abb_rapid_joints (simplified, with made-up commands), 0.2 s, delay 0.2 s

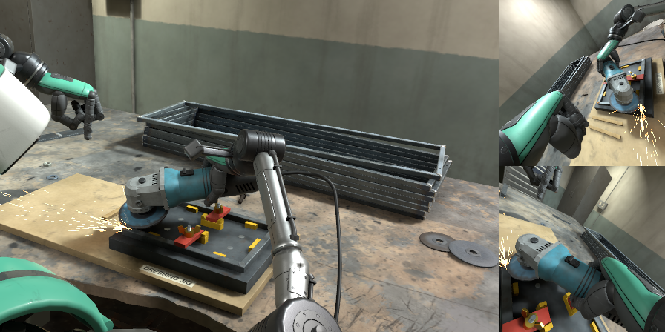R joints 93 25 -51 85 78 -63 -5, 659 35 116, 8 31 -95, 55 78 30, 21, tips 23 28 122, 20 71 124, 5 58 121, -12 64 120, -26 69 109. L joints 137 83 -88 111 107 -63 -4, 560 278 205, 19 -14 -97, -79 56 -24, 0, tips 21 -44 80, 18 -45 124, 6 -44 74, -10 -40 66, -23 -38 60. Torso joints 75. Base. Camera 6 -509 500, 77 53 -35, 59 -80 7
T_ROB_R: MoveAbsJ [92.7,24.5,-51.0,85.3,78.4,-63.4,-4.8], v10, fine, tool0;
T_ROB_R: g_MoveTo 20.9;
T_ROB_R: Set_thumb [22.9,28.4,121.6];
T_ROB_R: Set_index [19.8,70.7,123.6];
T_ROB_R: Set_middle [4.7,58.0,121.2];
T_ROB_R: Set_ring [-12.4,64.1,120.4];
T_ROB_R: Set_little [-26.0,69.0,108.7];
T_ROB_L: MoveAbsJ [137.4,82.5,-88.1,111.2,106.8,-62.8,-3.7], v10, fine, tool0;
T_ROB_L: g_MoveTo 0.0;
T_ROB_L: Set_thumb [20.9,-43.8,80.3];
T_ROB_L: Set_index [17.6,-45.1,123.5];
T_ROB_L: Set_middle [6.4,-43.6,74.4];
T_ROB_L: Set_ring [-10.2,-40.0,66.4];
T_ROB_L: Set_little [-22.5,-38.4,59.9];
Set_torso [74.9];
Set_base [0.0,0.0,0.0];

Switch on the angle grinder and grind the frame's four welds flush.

T_ROB_R: MoveAbsJ [92.7,24.7,-50.8,85.7,78.5,-63.3,-4.7], v30, fine, tool0;
T_ROB_R: g_MoveTo 5.9;
T_ROB_R: Set_thumb [22.4,63.0,106.8];
T_ROB_R: Set_index [20.4,50.1,117.7];
T_ROB_R: Set_middle [4.2,56.8,120.8];
T_ROB_R: Set_ring [-12.4,63.9,120.4];
T_ROB_R: Set_little [-25.4,67.8,108.7];
T_ROB_L: MoveAbsJ [137.4,82.7,-88.1,111.3,106.8,-62.8,-3.7], v10, fine, tool0;
T_ROB_L: Set_thumb [21.0,-44.3,79.9];
T_ROB_L: Set_index [16.9,-46.8,123.9];
T_ROB_L: Set_middle [6.4,-43.7,74.3];
T_ROB_L: Set_ring [-10.3,-39.5,66.8];
T_ROB_L: Set_little [-22.5,-38.5,59.8];
